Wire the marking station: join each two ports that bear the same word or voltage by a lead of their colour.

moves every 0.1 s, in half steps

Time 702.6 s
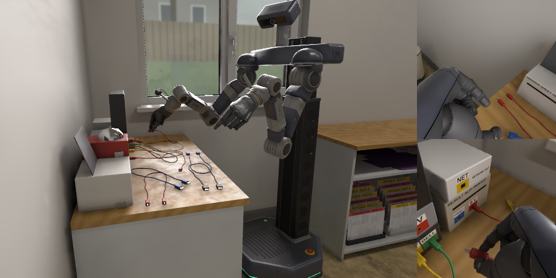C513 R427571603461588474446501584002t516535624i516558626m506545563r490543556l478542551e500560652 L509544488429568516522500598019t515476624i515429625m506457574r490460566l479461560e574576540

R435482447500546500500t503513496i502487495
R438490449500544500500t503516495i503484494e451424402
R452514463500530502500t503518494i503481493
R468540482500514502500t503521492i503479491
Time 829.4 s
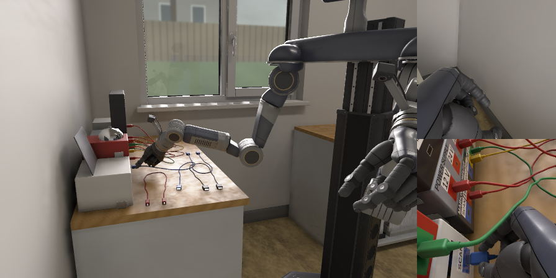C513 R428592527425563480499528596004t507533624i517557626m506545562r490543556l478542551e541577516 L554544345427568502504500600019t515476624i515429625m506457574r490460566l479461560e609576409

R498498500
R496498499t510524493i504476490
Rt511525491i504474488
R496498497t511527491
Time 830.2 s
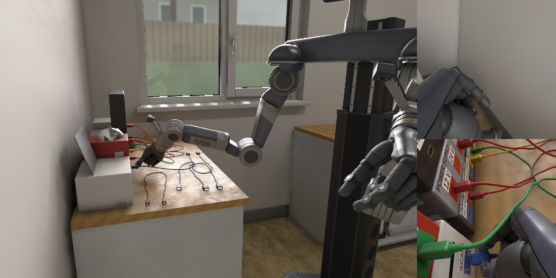C513 R428592527425564481499528596002t505534623i517558626m506545562r490543556l478542551e541577517 L554544346427568503504500600019t515476624i515429625m506457574r490460566l479461560e609576409

R499500496506494503500
R499500494512490504500
R499502492513488506500
R499502492513488506500
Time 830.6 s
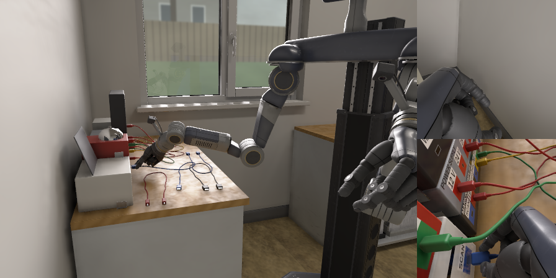C513 R428592527425563481493521597002t505534623i516558627m506545562r490543556l478542551e543577516 L554544346427568502504500600019t515476624i515429625m506457574r490460566l479461560e609576409

R499500492508490503500
R497500492502492502500
hold
hold
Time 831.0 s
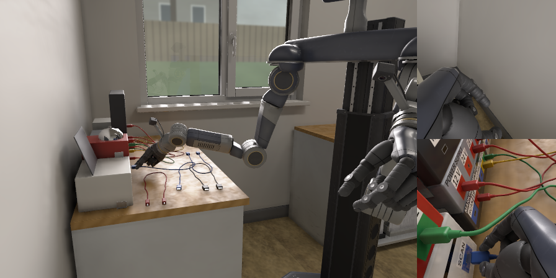C513 R428592526425563480489518598003t506534624i516558627m506545562r490543556l478542551e545578516 L554544346427568502504500600019t515476624i515429625m506457574r490460566l479461560e609576409

hold
R501500496500500500500
R504498501
R506498501
R510500501500500500500
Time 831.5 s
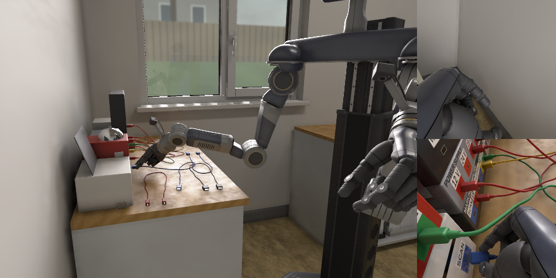C513 R428592526425563480489518598003t507533624i516558627m506545562r490543556l478542551e545578516 L554544345427568502504500600019t515476624i515429625m506457574r490460566l479461560e609576409

R510502501498502500500
R508506503496504497500t510520494i504478491
R506512501493506493500t509514497i502484495
R508516501491508491500
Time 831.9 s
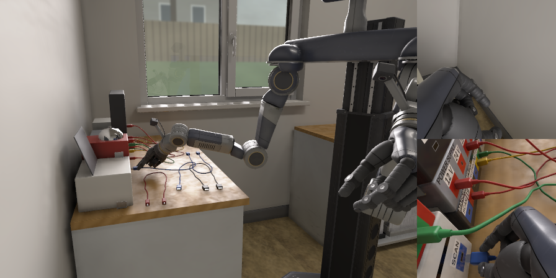C513 R430594527426564480492521597005t508532624i515558627m506545562r490543556l478542551e545578516 L554544345427568502504500600019t515476624i515429625m506457574r490460566l479461560e609576409

R508518501491510493500
R506518501491508493500
R502514500493504495500
R502508500496502497500
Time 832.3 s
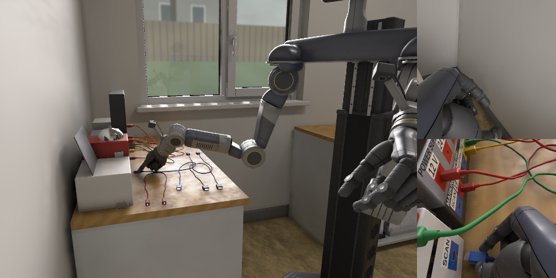C513 R431598527428567480499527596006t511531625i516558627m506545562r490543556l478542551e544578516 L554544345427568502504500600019t515476624i515429625m506457574r490460566l479461560e609576409

hold
hold
Rt504512497i502488496
Rt501504499i500496499
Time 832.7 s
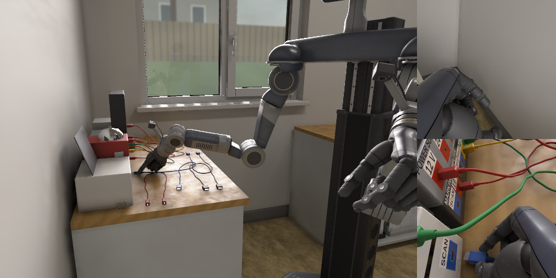C513 R431598527428567480499528596006t511531625i516558627m506545562r490543556l478542551e544578516 L554544345427568502504500600019t515476624i515429625m506457574r490460566l479461560e609576409

Rt500499500i500501500
Rt500498500i500502500
R502500500t500497500i500503500
Rt500496500i499504500
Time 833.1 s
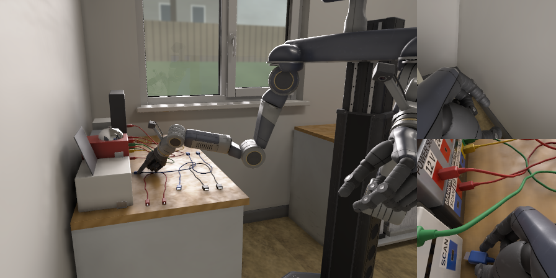C513 R431598527428567480499528596009t511528625i516560627m506545562r490543556l478542551e544578516 L554544345427568502504500600019t515476624i515429625m506457574r490460566l479461560e609576409

Rt502492499i499513498m500499505r500498503l501498502
Rt503495499i499513498m500499504r500496505l501498505
Rt503500499i499512497m500499508r500499505l500499504
Rt502503500i499508499m500500504r500499503l500499503
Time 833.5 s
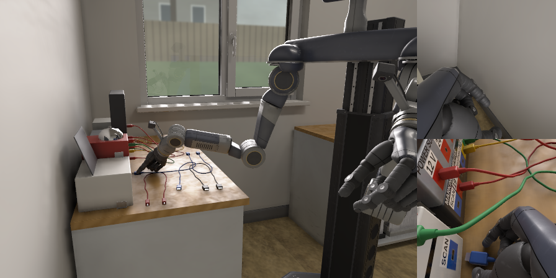C513 R431598527428567480499527596019t513522624i515569624m506543567r490540560l479540555e544578516 L554544345427568502504500600019t515476624i515429625m506457574r490460566l479461560e609576409

Rm500500506r500500502l500500502
Rt501502500m500500505r500500502
Ri499503501r500500502l500500502
Ri499502502r500500502
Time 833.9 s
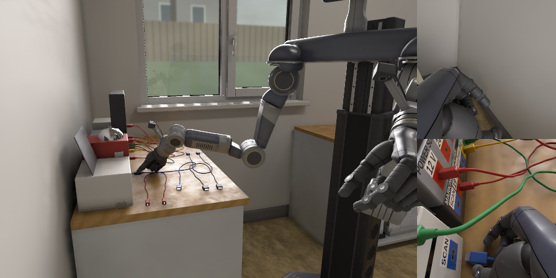C513 R431598527428567480499527596016t515526624i515571624m506543574r490541563l478539557e544578516 L554544345427568503504500600019t515476624i515429625m506457574r490460566l479461560e609576409

Rr500500502l500500502
Ri499501502r500500502l501500502
Rr500500502
hold
Ri499502501
R500502500i499502501
R500502500500500500500
R502502500508492501500i499502500
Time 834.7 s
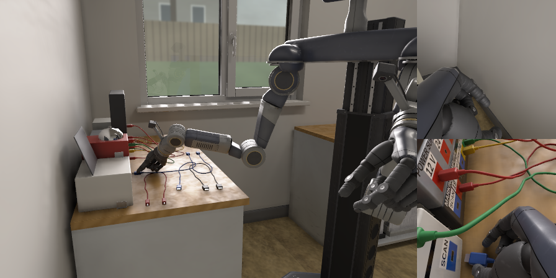C513 R431598527428567481499527596015t515526624i515568626m506543574r490541566l479539560e544578516 L554544345427568503504500600019t515476624i515429625m506457574r490460566l479461560e609576409

R504504501518482504500i499502500
R506502501524474505500
R508500501527472506500
R508500501525472505500
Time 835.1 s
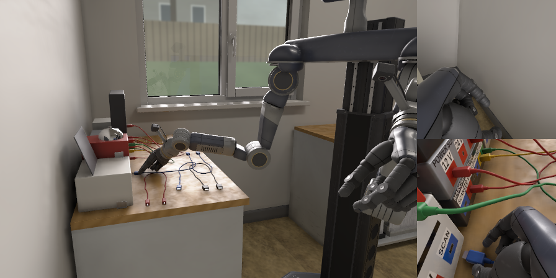C513 R432599527429568480482510598016t515526624i514569626m506543574r490541566l479539560e550580516 L554544345427568502504500600019t515476624i515429625m506457574r490460566l479461560e609576409

R506498501521476507500i499500500
Ri500499500
R502498500504496501500
Ri500498499
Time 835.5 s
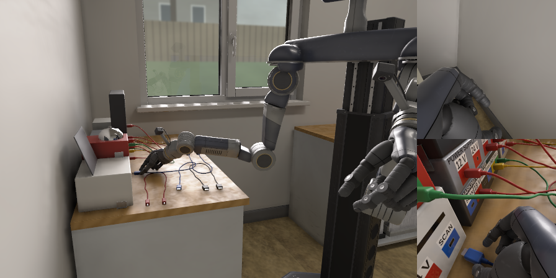C513 R432599527430568479471500596015t515526624i514569626m506543574r490541566l479539560e553580515 L554544345427568502504500600019t515476624i515429625m506457574r490460566l479461560e609576409

hold
R502498500500504502500t500504500i501494500
R503500496500516502500i500496500
R501502492500526502500t500504500i500496500
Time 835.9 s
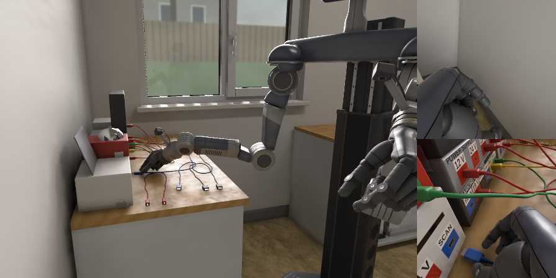C513 R433599527429568482476500597011t515528624i515565626m506543574r490541566l479539560e553580515 L554544346427568502504500600019t515476624i515429625m506457574r490460566l479461560e609576409

R499502494500524502500t500504500i500495500
R501502496500518502500t500504500
R502500498500510502500t500504500i501495500
R502500500t500505499i501494498
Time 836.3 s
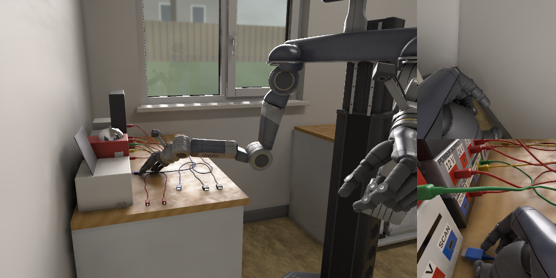C513 R432599526426567492490500599006t515531625i515562626m506543574r490541566l479539560e550580514 L554544345427568502504500600019t515476624i515429625m506457574r490460566l479461560e609576409

Rt501517495i503482494m500500497r500500498l500500498
Rt502522492i504478491r500500497
Rt501514496i502486496m500500497l501500497
Rt501515495i502485495m500500497r500500497
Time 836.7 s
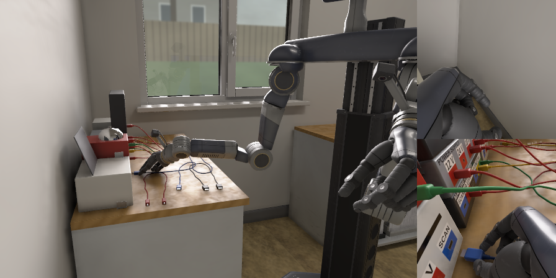C513 R432599526426567492490500599004t515532624i517560626m506543571r490541563l479539558e550580514 L554544345427568502504500600019t515476624i515429625m506457574r490460566l479461560e609576409

Rt501514496i501486495m500500497r500500497l501500497
Rm500500497
Rm500500497r500500497l500500498
R502496500m500500497l500500498
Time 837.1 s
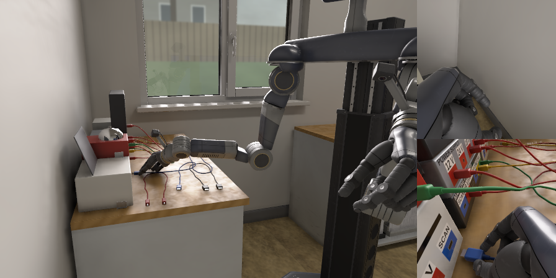C513 R432599526426567492490500599005t515532625i516560626m507544567r491540560l479539554e550580514 L554544345427568502504500600019t515476624i515429625m506457574r490460566l479461560e609576409

R502490500m500500497r499500497l500500498
R502482500500498502500
R500476502500494502500m500500497r499501498l500501498
R499474504502490502500e503500510
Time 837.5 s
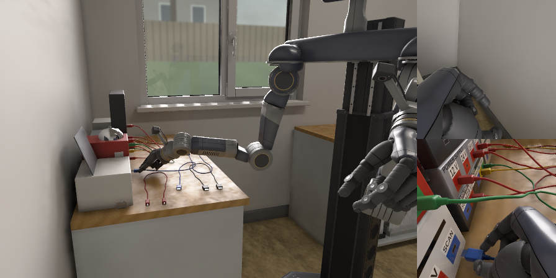C513 R432596526426566490487500599005t515532625i516560626m507544564r490541557l479540552e550580514 L554544345427568502504500600019t515476624i515429625m506457574r490460566l479461560e609576409

R497476506502484502500
R497482504502486502500m500501499r500502499l500501499
R500488502502490502500
hold
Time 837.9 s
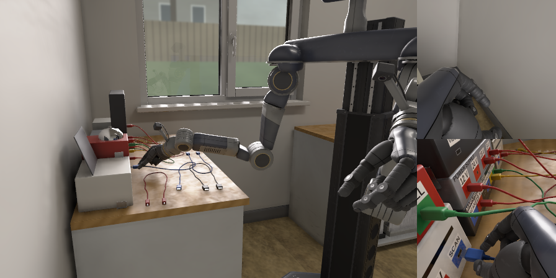C513 R431592527426565484478498597005t515532625i516560626m507545563r490542556l478541551e551580516 L554544346427568502504500600019t515476624i515429625m506457574r490460566l479461560e609576409

hold
hold
R500500502494498497500
R498500502490498497500
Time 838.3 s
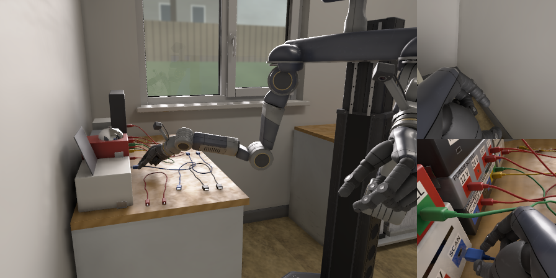C513 R431593527427566482477501597005t515532625i516560626m507545563r490543556l478541551e551580516 L554544345427568502504500600019t515476624i515429625m506457574r490460566l479461560e609576409

R496498501
R496498499498500500500
hold
hold
